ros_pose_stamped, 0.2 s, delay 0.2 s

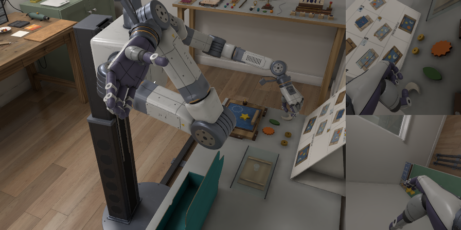R 301 -533 644, 66 -75 5, -62 -58 -53, 96, tips 15 -12 123, 21 106 124, 4 106 125, -13 107 122, -28 104 102. L 632 340 29, 15 3 -99, -63 77 -7, 15, tips 17 -26 107, 17 -68 108, 6 -43 74, -10 -40 66, -22 -39 59. Base. Camera 524 -985 940, -27 76 -59, 95 31 -3
right_pose: {position: {x: 0.3012, y: -0.5333, z: 0.6443}, orientation: {x: 0.526, y: -0.446, z: 0.717, w: 0.105}}
right_gripper: {position: 0.0960}
right_thumb: {thumb_x: 0.0150, thumb_y: -0.0120, thumb_z: 0.1231}
right_index: {index_x: 0.0211, index_y: 0.1056, index_z: 0.1242}
right_middle: {middle_x: 0.0039, middle_y: 0.1063, middle_z: 0.1253}
right_ring: {ring_x: -0.0125, ring_y: 0.1067, ring_z: 0.1216}
right_little: {little_x: -0.0281, little_y: 0.1044, little_z: 0.1022}
left_pose: {position: {x: 0.6323, y: 0.3399, z: 0.0289}, orientation: {x: -0.338, y: 0.938, z: -0.010, w: 0.074}}
left_gripper: {position: 0.0153}
left_thumb: {thumb_x: 0.0167, thumb_y: -0.0256, thumb_z: 0.1068}
left_index: {index_x: 0.0173, index_y: -0.0683, index_z: 0.1076}
left_middle: {middle_x: 0.0061, middle_y: -0.0435, middle_z: 0.0744}
left_ring: {ring_x: -0.0099, ring_y: -0.0401, ring_z: 0.0657}
left_little: {little_x: -0.0216, little_y: -0.0391, little_z: 0.0595}
base: {forward: 0.0000, left: 0.0000, turn_left: 0.000}

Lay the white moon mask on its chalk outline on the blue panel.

right_pose: {position: {x: 0.3010, y: -0.5334, z: 0.6443}, orientation: {x: 0.526, y: -0.446, z: 0.717, w: 0.104}}
left_pose: {position: {x: 0.6321, y: 0.3394, z: 0.0002}, orientation: {x: -0.338, y: 0.941, z: -0.001, w: 0.004}}
left_gripper: {position: 0.0160}
left_thumb: {thumb_x: 0.0168, thumb_y: -0.0256, thumb_z: 0.1068}
left_index: {index_x: 0.0173, index_y: -0.0684, index_z: 0.1077}
left_middle: {middle_x: 0.0061, middle_y: -0.0435, middle_z: 0.0746}
left_ring: {ring_x: -0.0099, ring_y: -0.0402, ring_z: 0.0658}
left_little: {little_x: -0.0214, little_y: -0.0391, little_z: 0.0596}
base: {forward: -0.0001, left: -0.0002, turn_left: 0.000}
